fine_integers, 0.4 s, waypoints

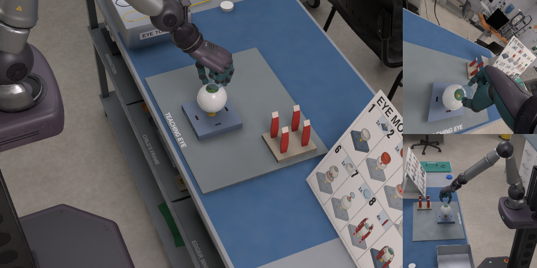R 525 -115 157, -1 0 -100, 87 -49 0, 20, tips 15 22 124, 15 69 125, 6 45 63, -10 42 56, -22 42 51. Base. Camera 33 -1201 1295, 26 61 -75, 92 -39 -1
52548,-11522,15682,27119,15857,-129,1986,1516,2197,12410,1474,6902,12527,641,4463,6296,-1006,4231,5593,-2193,4199,5080,0,0,0

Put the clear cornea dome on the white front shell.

52110,-10446,15057,26977,16221,-93,483,1592,3345,12194,1643,5817,12230,643,4465,6287,-1016,4258,5572,-2156,4206,5060,4,2,0
